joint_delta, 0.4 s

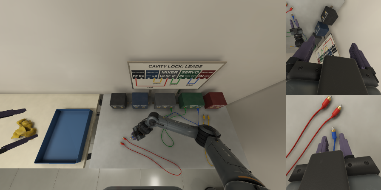R joints 37 19 -82 93 -60 -26 27, 259 68 51, -20 42 -89, 90 44 0, 32. L joints 87 129 -56 142 -67 31 -131, 277 430 510, 54 -28 -79, 82 40 42, 94. Torso joints 639. Base. Head 0 64. Camera 222 0 871, 44 0 -90, 0 -100 0

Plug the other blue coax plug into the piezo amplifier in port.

R482477485444542501458500 B500500500 E500500
